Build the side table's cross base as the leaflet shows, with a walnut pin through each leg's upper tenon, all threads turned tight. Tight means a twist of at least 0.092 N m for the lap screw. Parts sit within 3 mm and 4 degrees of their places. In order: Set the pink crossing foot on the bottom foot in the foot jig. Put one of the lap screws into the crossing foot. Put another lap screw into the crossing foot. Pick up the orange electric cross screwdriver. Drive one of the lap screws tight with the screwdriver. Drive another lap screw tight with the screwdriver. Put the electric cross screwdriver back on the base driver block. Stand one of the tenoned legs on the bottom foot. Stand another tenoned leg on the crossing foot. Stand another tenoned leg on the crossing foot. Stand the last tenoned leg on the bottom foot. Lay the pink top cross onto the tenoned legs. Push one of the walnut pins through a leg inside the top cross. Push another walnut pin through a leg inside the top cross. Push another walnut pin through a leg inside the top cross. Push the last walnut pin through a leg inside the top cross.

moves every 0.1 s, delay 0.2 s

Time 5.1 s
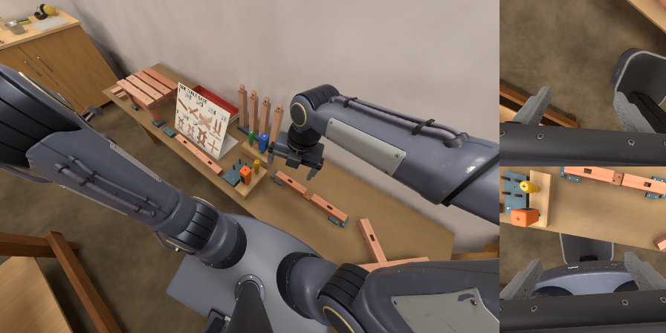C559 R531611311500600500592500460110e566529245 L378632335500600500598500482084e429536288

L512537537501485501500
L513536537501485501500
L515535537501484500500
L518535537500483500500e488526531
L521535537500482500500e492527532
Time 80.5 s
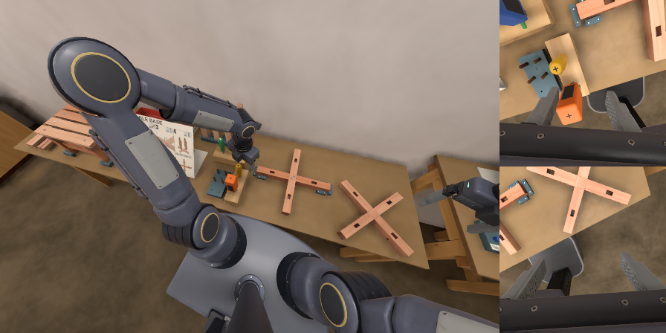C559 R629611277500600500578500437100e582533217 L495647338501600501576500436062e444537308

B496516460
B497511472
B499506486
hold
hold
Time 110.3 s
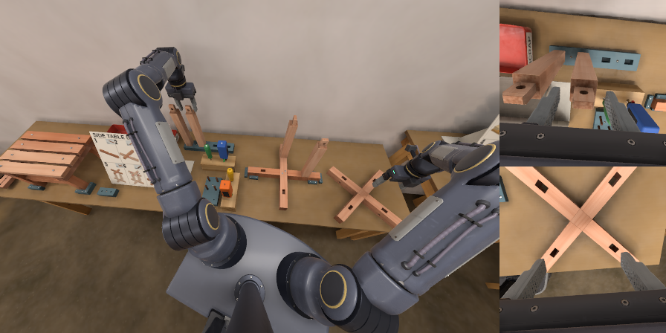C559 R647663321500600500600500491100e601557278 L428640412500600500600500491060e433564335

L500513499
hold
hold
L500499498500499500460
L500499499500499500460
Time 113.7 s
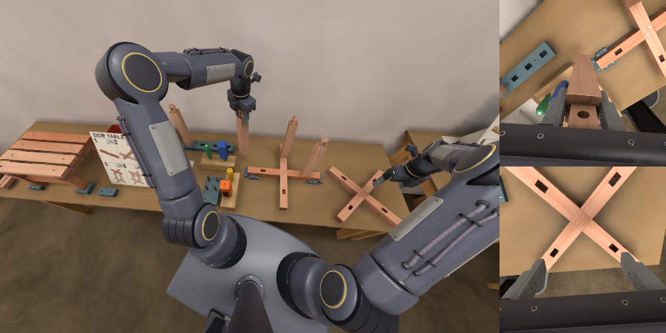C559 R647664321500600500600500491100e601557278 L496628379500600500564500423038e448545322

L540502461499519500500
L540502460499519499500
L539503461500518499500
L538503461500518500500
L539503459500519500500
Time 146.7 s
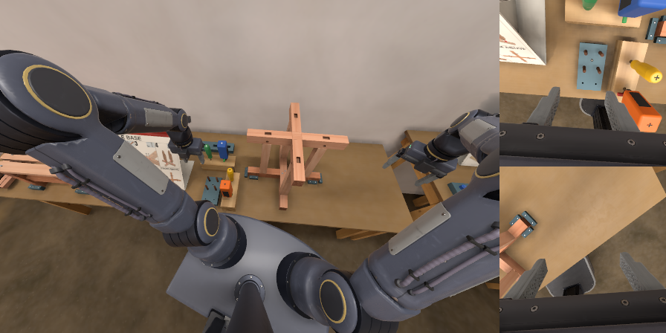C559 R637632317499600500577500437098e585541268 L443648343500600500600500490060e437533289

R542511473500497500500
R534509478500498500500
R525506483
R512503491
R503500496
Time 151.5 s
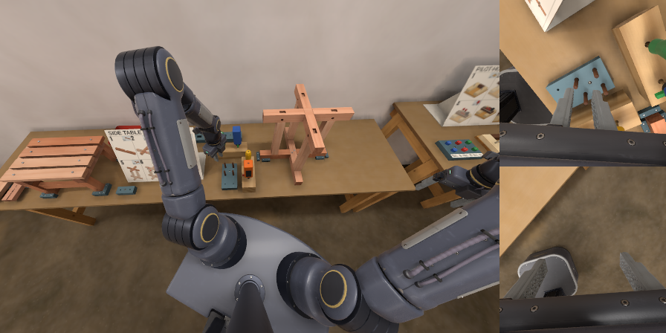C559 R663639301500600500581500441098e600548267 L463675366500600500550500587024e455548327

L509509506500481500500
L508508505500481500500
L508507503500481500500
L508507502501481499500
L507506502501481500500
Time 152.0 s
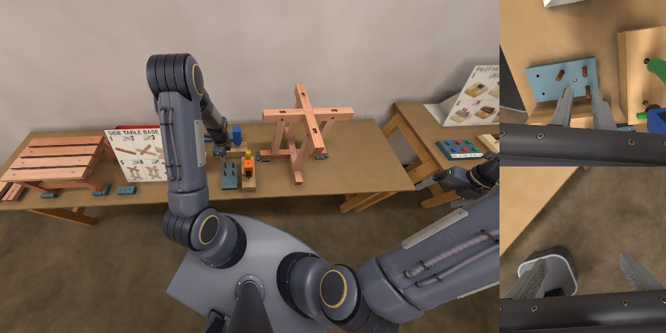C559 R663639301500600500581500441098e599548266 L468680370499600500516500599024e463553333

L507506502500481500500
L507505501500481500500
L506505500500481500500
L506504500500482500500
L506505500500481500500
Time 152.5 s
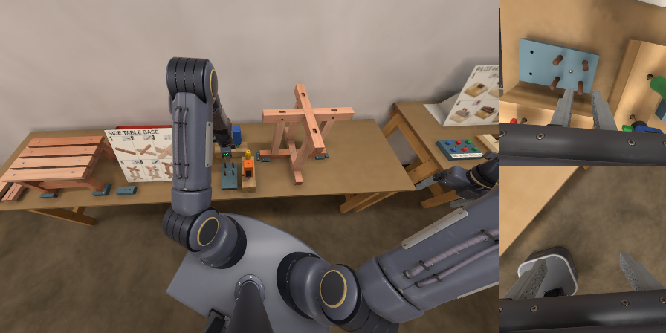C559 R663639301500600500581500441098e599548266 L472684371499600500480500598024e470556335

L506504500501481500500
L506504499501481500500
L506505499500481499500e508505503
L505507499500483499500e507507504
L503509499500489500500e506508505
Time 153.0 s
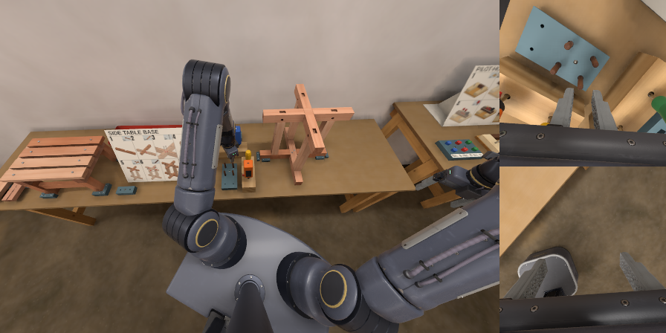C559 R663639301500600500581500441098e599548266 L476687371499600500447499585024e477558336

L501510499
L500507499500499500500
hold
hold
L498507500
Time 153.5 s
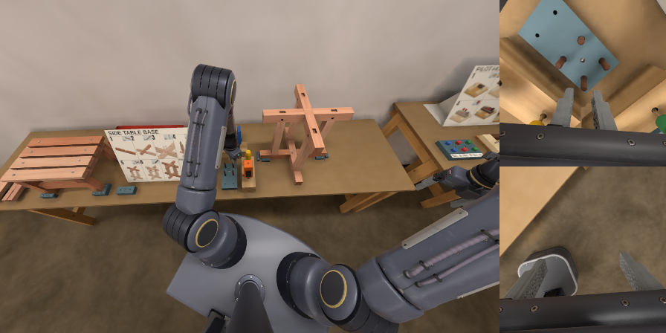C559 R662640301500600500581500441098e599548266 L478691371500600500433500574024e480561338

L497515500
L498518500
L500514500
L499508499
hold
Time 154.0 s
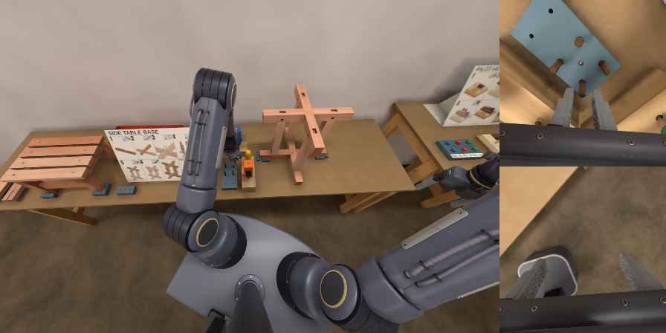C559 R663640301500600500581500441098e599548266 L477697372500600500433500574024e479566341

hold
L500500499500500500476
hold
hold
hold
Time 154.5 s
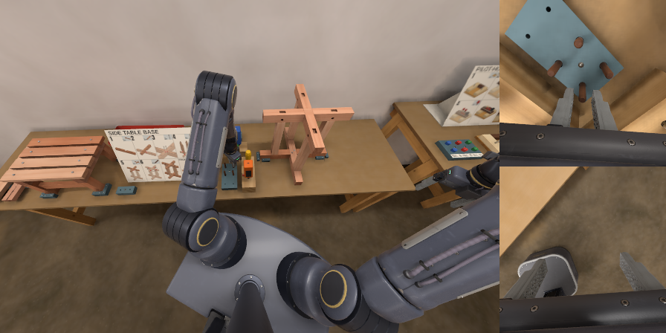C559 R662640301500600500581500441098e599548266 L477699371500600500433500574024e479567342

hold
hold
hold
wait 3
L499489499
L499477500
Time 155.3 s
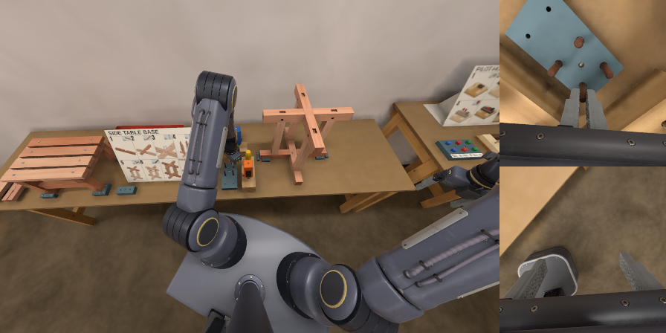C559 R663640301500600500581500441098e599548266 L477699371500600500433500574009e480567342

L500464500501500499500
L502454502501501497500
L506449506501502493500
L510449510502503489500
L513450515504504485500
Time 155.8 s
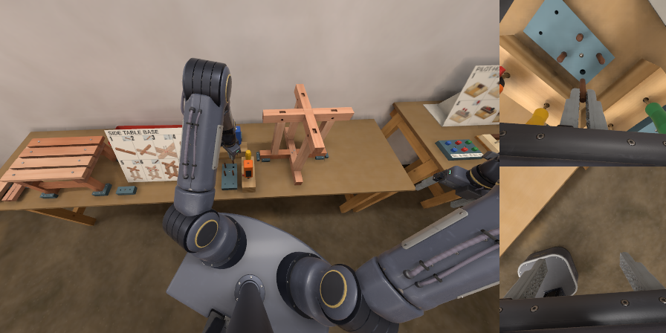C559 R662640301500600500581500441098e599548267 L479679373505600501434502575009e475553332

L516455518504505483500
L518460521504505482500
L518466522505505482500
L518470524506506482500
L519472526506506482500
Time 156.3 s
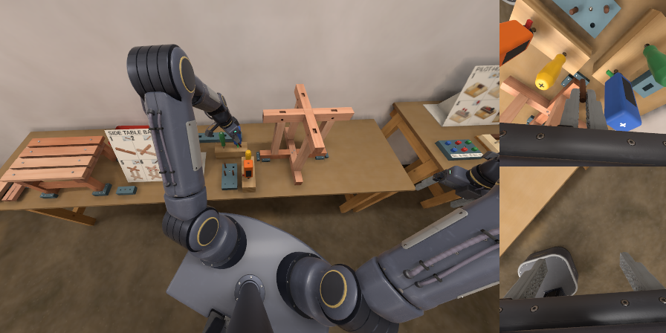C559 R663639301500600500581500441098e600548267 L487658382532595506442514580009e461545325

L520475530506506482500
L521478534506506482500
L522482537507506482500
L524486539509506483500
L524491537509505483500
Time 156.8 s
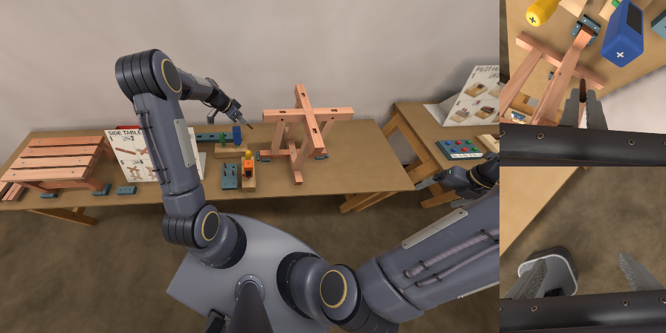C559 R663640301500600500581500441098e600549267 L498644398561578510458521588009e451550329

L525494533509505483500
L525495527510505483500
L524495520509505484500
L523495514508505484500
L523494510508505483500
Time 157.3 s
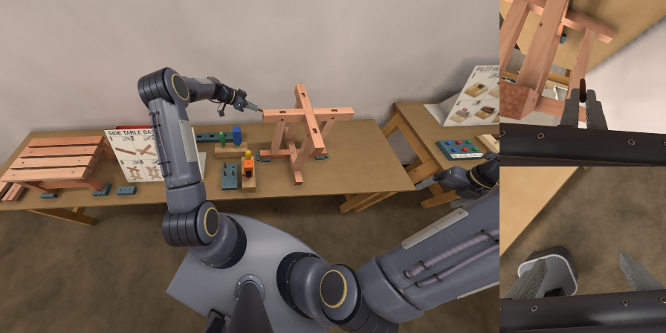C559 R663639301500600500581500441098e600548266 L513639417585551513476516596009e447569344

L523493508508505483500
L524493506508505483500
L525492505508505483500
L527492503508505483500
L534492502507505484500
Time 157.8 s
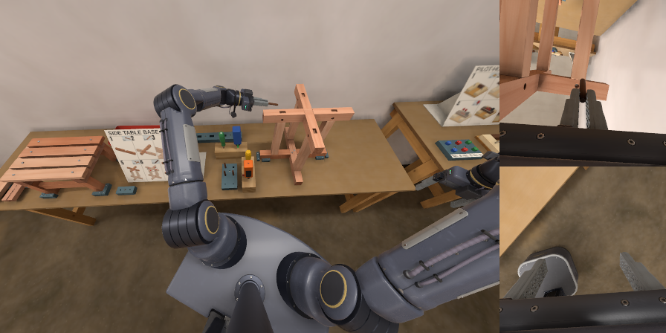C559 R663639301500600500581500441098e600548266 L524637422597523510488508599009e447582350

L539493501506504486500
L532495500504503492500
L520498499
L509498499
hold
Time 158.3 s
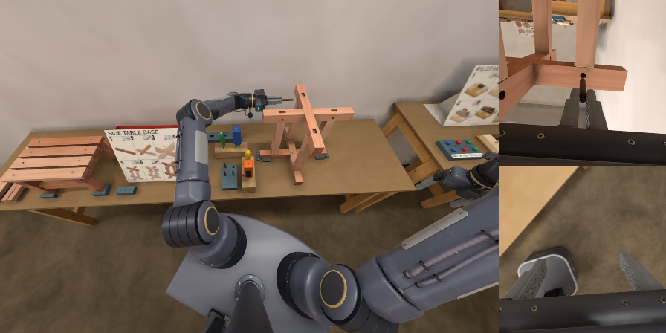C559 R662640301500600500581500441098e599548266 L541634423600500503497499600009e454599355

hold
hold
L499501499
L499502499
L501503500
L503501500
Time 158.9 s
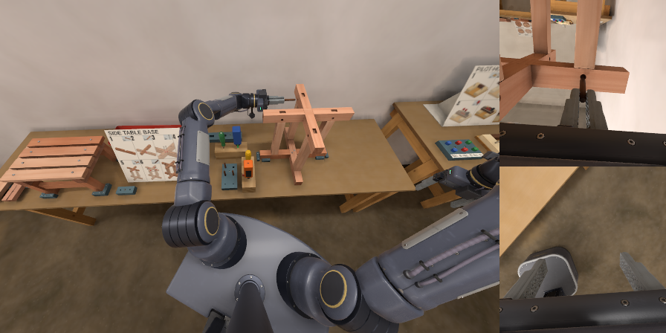C559 R662639301500600500581500441098e599548266 L543634423600500504496499600009e456599356

L505499499
L505498499
L505499499
L505499499
L505499499
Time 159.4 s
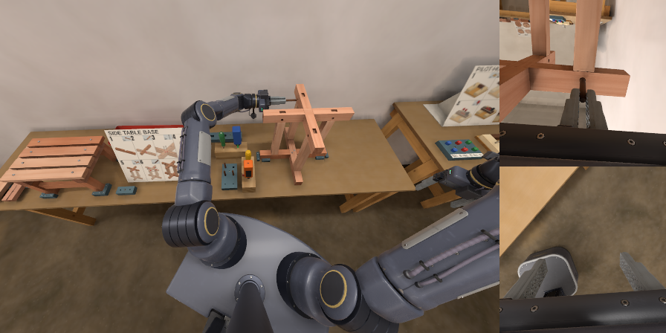C559 R662640301500600500581500441098e599548266 L545635423600500504496499600009e458601356

L504499499
L504499499
L505499499
L506499499
L505499499
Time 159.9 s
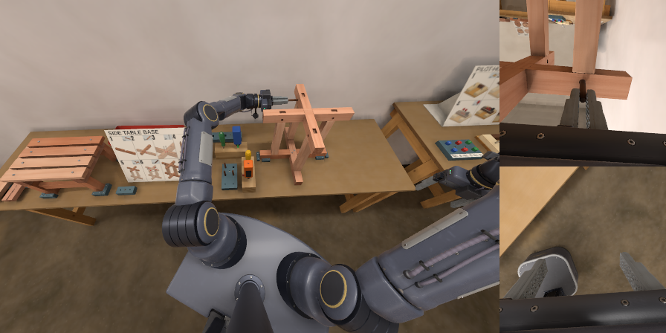C559 R662639301500600500581500441098e599548266 L548634423600500504496499600009e460601356

L505500499
L505500499
L505499499
L505499499
L505499499
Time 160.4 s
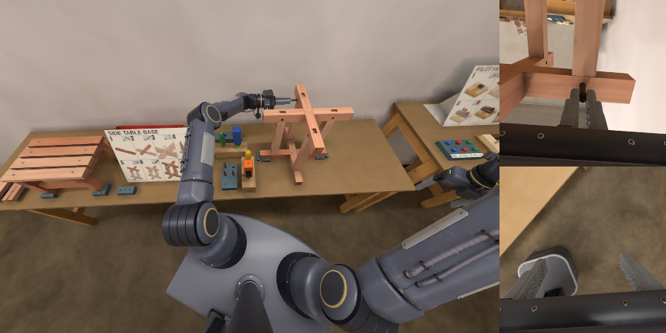C559 R662639301500600500581500441098e599548266 L551635423600500504496499600009e462602356

L504499499
L505499499
L505499499
L505499499
L504499499
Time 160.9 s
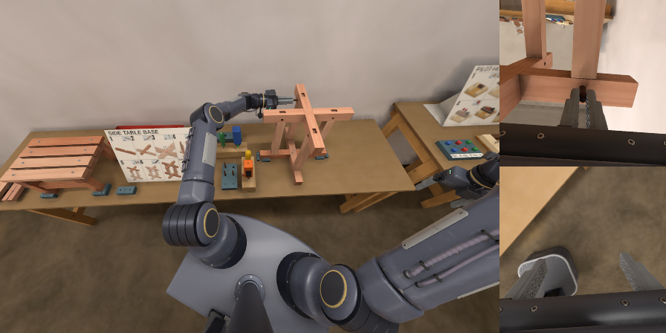C559 R662640301500600500581500441098e599548266 L554635424600500504496499600009e464603356

L504499499
L505499499
L506499499
L506499499
L505500499
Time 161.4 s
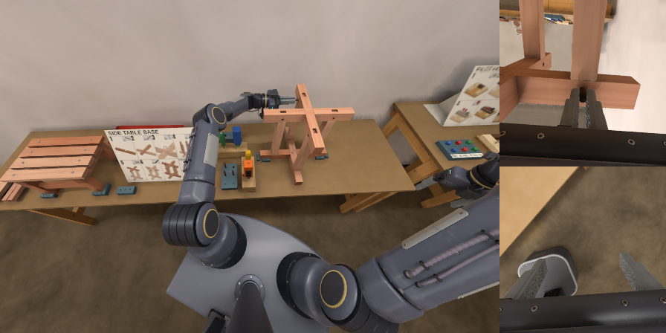C559 R662639301500600500581500441098e599548266 L557634424600500504496499600009e466604356

L506500499
hold
L504500498
L499500498500500500500
hold
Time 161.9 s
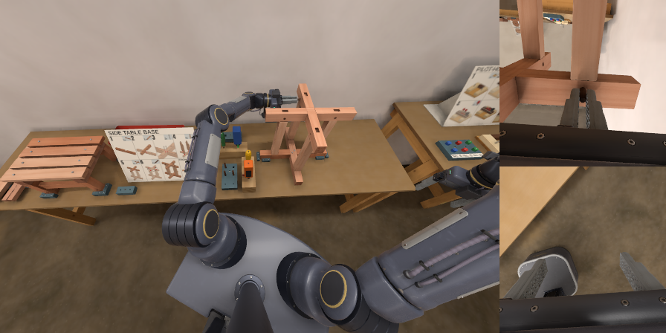C559 R663639301500600500581500441098e600548266 L559634424600500504496499600009e468605356

hold
hold
hold
hold
L500500499500500500511
hold
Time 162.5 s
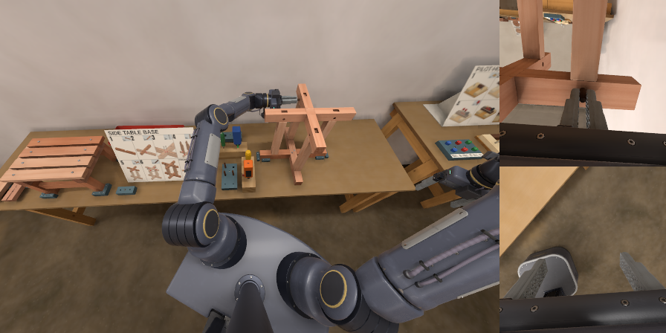C559 R663639301500600500581500441098e599548266 L559634424600500504496499600009e468604356

L499500498
hold
hold
hold
hold
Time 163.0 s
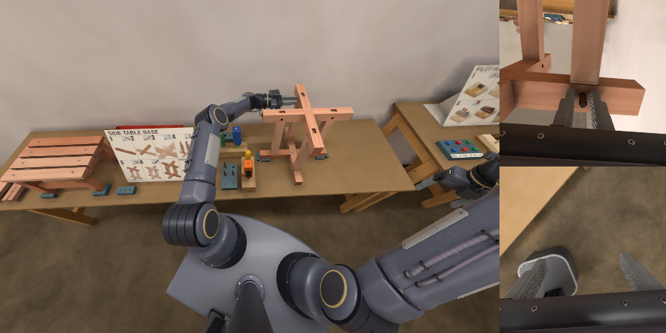C559 R662640301500600500581500441098e599548266 L559635424600500504496499600020e468605356

hold
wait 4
L497499499
L496499498500500500480
hold
hold
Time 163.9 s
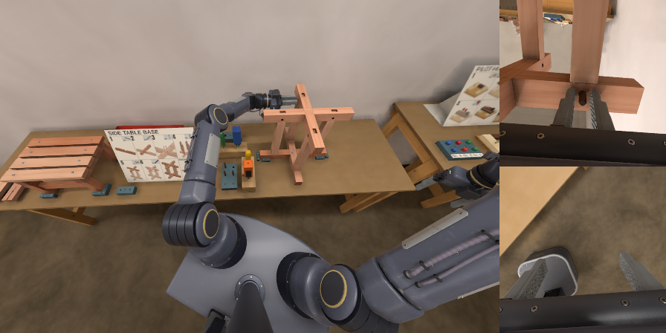C559 R662640301500600500581500441098e599548266 L558635424600500504496499600020e467604356

hold
hold
hold
L499499499
hold
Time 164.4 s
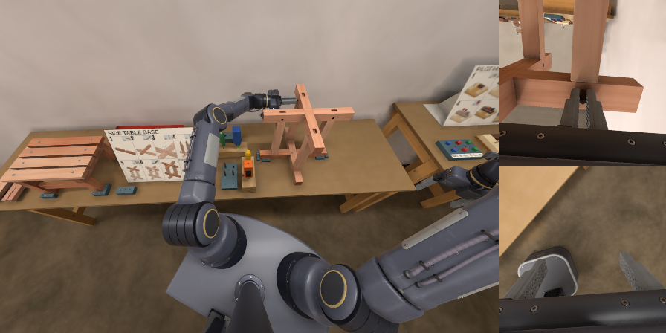C559 R662640301500600500581500441098e599548266 L558635424600500504496499600009e467604356

hold
hold
L499498499
L500498500
L502498500
L503499499
L502499499
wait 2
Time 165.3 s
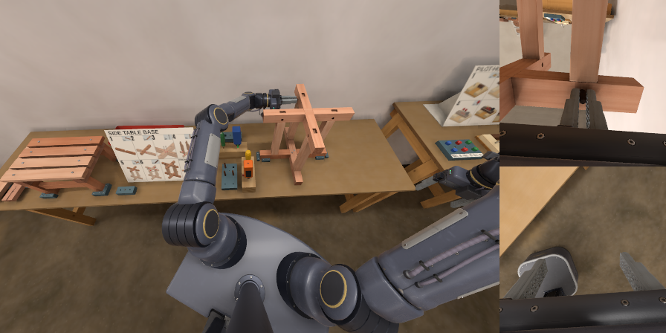C559 R662640301500600500581500441098e599548266 L559634424600500504496499600009e468604356

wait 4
L501499499
hold
hold
hold
L499499499500500499515
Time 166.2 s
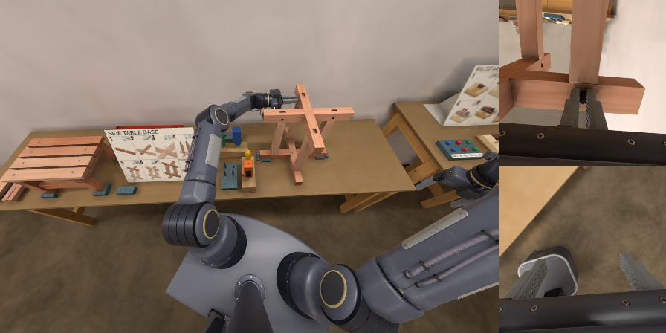C559 R662640301500600500581500441098e599548266 L559634424600500504496499600009e468605356

hold
hold
hold
hold
hold
hold
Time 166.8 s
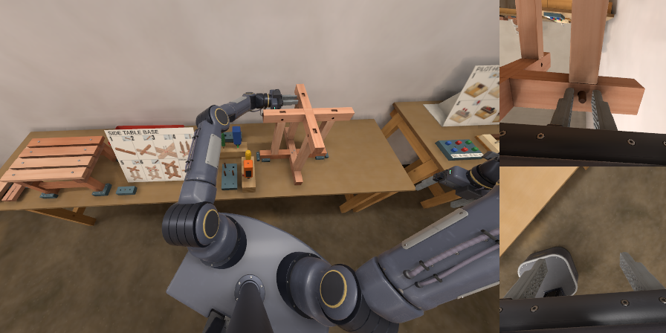C559 R662640301500600500581500441098e599548266 L559634424600499504496499600024e469605356

hold
L490499498
L479499498501500501500
L471498497506503503500
L469498496511506504500
L472498496514507506500
L478498495515508506500
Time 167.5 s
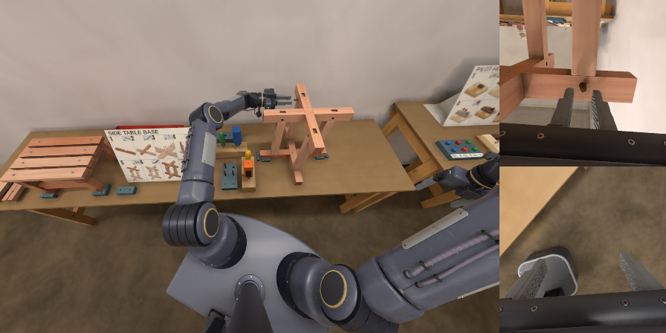C559 R662639301500600500581500441098e599548266 L549634424600503500500491600024e462602356

L481499495516509506500
L482500494516509506500
L483500493515509506500
L482500492515509506500
L482501491515509506500
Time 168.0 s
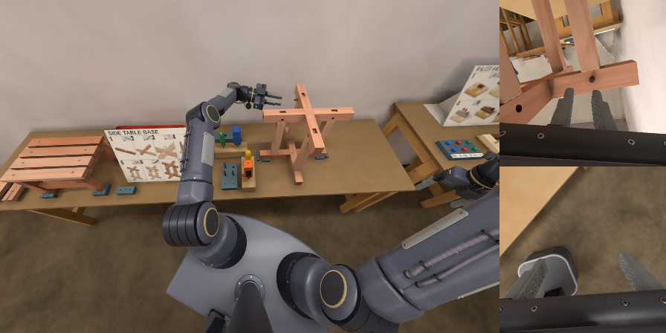C559 R662640301500600500581500441098e599548266 L538634421598516487518464591024e461601356

L481501491515509506500
L480502489515509506500
L480503488515510506500
L478504485515511506500
L478504485514510505500
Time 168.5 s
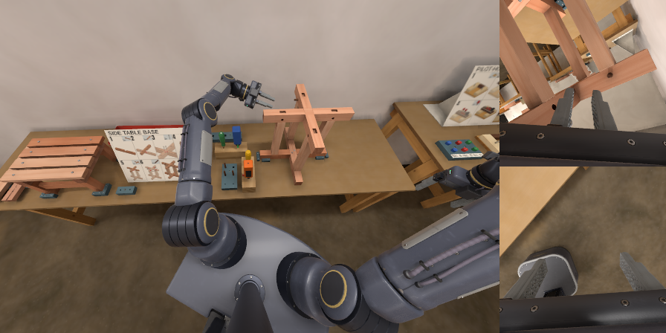C559 R662640301500600500581500441098e599548266 L529635417593531478536445575024e459598356

L476505482514511505500
L475507480513511505500
L473508478513511506500
L472509476513512506500
L471510474513513505500
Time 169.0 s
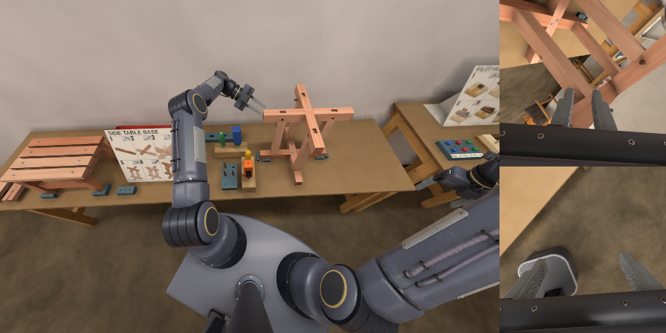C559 R662640301500600500581500441098e599548266 L516639408584546471554432550024e453588353

L469512472513513505500
L470513471512513505500
L470514470511514506500
L471515470511514506500
L471516469511514506500
